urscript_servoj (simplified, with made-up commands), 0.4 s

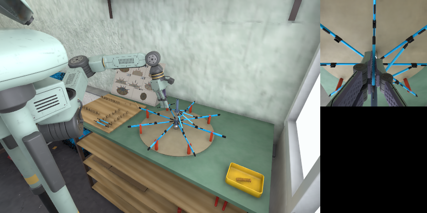R joints -48 104 80 109 66 81 27, 681 -134 137, 1 -28 -96, 100 1 1, 3. Torso joints 598. Base. Camera 25 -530 562, 73 48 -50, 54 -84 -1
servoj([-0.8414, 1.8189, 1.3876, 1.8951, 1.1513, 1.4055, 0.4788])
rq_move(248)
set_torso([0.598])
set_base([0.000, 0.000, 0.0000])

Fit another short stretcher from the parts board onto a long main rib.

servoj([-0.8294, 1.8026, 1.4168, 1.9041, 1.1786, 1.3820, 0.4697])
rq_move(255)
set_base([0.000, 0.000, -0.0001])
